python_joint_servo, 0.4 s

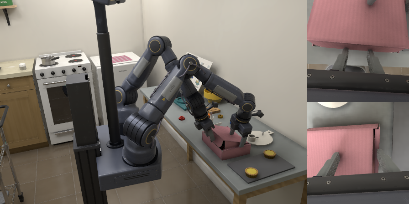R joints -36 64 -59 81 -128 -65 148, 550 -124 79, -1 26 -96, 5 -96 -26, 80. L joints -48 51 -6 104 129 -34 -91, 434 -69 84, 38 3 -92, 6 -100 -1, 40. Torso joints 528. Base. Camera -111 -1188 786, 21 90 -38, 97 -25 -5
right.servo_j([-0.628, 1.117, -1.033, 1.422, -2.232, -1.138, 2.582])
right.gripper.move(0.080)
left.servo_j([-0.831, 0.882, -0.101, 1.815, 2.243, -0.601, -1.597])
left.gripper.move(0.040)
torso.move(0.528)
base.move(0.000, 0.000, 0.000)

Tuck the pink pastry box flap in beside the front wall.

right.servo_j([-0.621, 1.121, -1.024, 1.428, -2.224, -1.127, 2.568])
left.servo_j([-0.761, 0.886, -0.055, 1.772, 2.286, -0.634, -1.684])
